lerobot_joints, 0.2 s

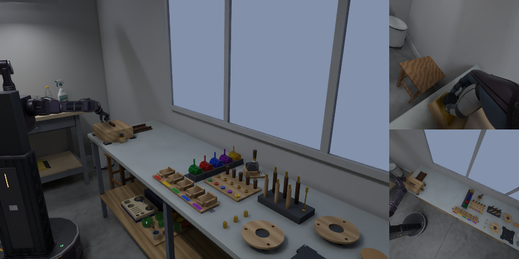R joints 77 44 -88 61 52 -59 64, 648 -355 73, 0 0 -100, 82 -57 0, 12, tips 9 22 104, 15 55 105, 6 37 59, -8 35 52, -18 34 47. Torso joints 643. Base. Camera -1639 -1030 732, 95 -3 -31, -4 -100 -2
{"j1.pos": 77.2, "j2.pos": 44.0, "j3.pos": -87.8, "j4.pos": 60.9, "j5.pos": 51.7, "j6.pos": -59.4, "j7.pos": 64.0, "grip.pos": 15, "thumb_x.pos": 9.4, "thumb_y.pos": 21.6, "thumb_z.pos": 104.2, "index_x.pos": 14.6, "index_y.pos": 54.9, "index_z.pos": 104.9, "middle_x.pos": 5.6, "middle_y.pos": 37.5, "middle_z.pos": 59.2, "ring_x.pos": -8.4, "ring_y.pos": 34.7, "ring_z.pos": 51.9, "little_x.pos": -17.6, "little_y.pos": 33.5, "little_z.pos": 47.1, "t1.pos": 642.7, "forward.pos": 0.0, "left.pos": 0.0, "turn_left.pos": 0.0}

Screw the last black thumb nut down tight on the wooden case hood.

{"j1.pos": 77.2, "j2.pos": 44.0, "j3.pos": -87.8, "j4.pos": 61.0, "j5.pos": 51.7, "j6.pos": -59.5, "j7.pos": 64.1, "grip.pos": 0, "thumb_x.pos": 14.7, "thumb_y.pos": 29.7, "thumb_z.pos": 101.2, "index_x.pos": 13.5, "index_y.pos": 48.1, "index_z.pos": 102.4, "middle_x.pos": 5.6, "middle_y.pos": 37.5, "middle_z.pos": 59.3, "ring_x.pos": -8.4, "ring_y.pos": 34.7, "ring_z.pos": 51.4, "little_x.pos": -17.6, "little_y.pos": 33.6, "little_z.pos": 46.8, "t1.pos": 642.7, "forward.pos": 0.0, "left.pos": 0.0, "turn_left.pos": 0.0}
